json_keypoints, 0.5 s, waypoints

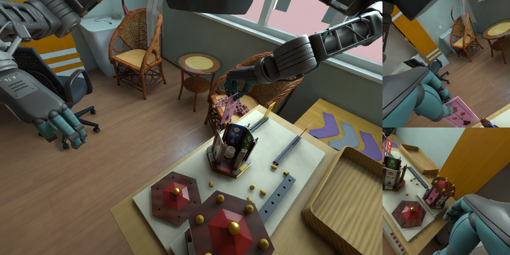R 571 -339 1146, 0 0 -100, 50 87 0, 63, tips 15 8 124, 23 86 125, 6 86 126, -10 40 66. L 348 88 1099, -6 -6 -100, 76 64 -9, 0, tips 15 -40 124, 24 -53 126, 7 -54 125, -10 -42 56. Base. Camera 820 -97 1438, -68 7 -73, 3 100 7
{"right": {"points": [571.3, -338.9, 1265.6, 550.6, -374.7, 1145.5, 591.9, -302.8, 1145.6], "thumb": [15.2, 8.0, 124.1], "index": [23.4, 85.6, 125.5], "middle": [6.0, 86.2, 125.5], "ring": [-9.9, 39.9, 65.9]}, "left": {"points": [355.8, 95.4, 1218.6, 355.7, 94.5, 1098.1, 340.5, 81.6, 1099.9], "thumb": [15.0, -40.4, 124.1], "index": [24.0, -52.7, 125.5], "middle": [7.2, -53.9, 124.7], "ring": [-10.3, -42.4, 55.9]}, "base": [0.0, 0.0, 0.000]}

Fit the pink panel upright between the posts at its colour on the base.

{"right": {"points": [571.5, -339.0, 1265.6, 550.9, -374.6, 1145.5, 592.0, -303.1, 1145.6], "thumb": [14.5, 8.2, 124.0], "index": [23.3, 85.8, 125.5], "middle": [5.9, 86.0, 125.5], "ring": [-9.9, 39.9, 66.0]}, "left": {"points": [355.2, 89.9, 1116.7, 355.0, 92.3, 996.3, 340.3, 78.8, 997.7], "thumb": [17.0, -56.9, 117.8], "index": [21.6, -44.3, 121.4], "middle": [6.1, -46.8, 121.0], "ring": [-10.3, -42.5, 55.8]}, "base": [-0.1, -0.1, 0.000]}
